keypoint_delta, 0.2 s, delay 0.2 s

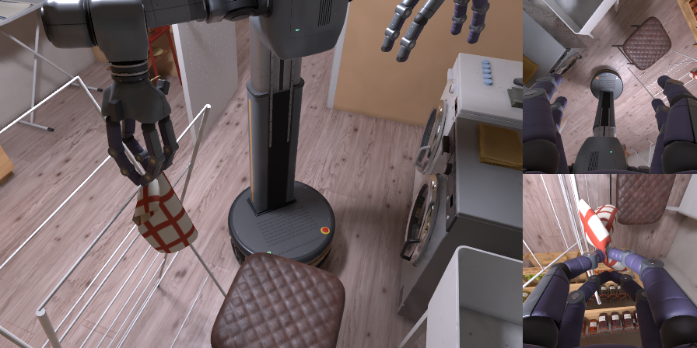R -216 485 491, -1 97 -24, 94 -7 -34, 0, tips 22 -13 176, 22 6 176, -22 7 177, -22 -7 177. L 330 317 683, 0 100 0, -91 0 -42, 151, tips 22 88 176, 22 -88 176, -22 -88 176, -22 88 176. Camera 1849, 0 71 71, 100 0 0

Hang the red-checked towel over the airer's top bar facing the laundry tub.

R415512549537494478528489482t500521489i500469482m500466479r500534479 L502501499
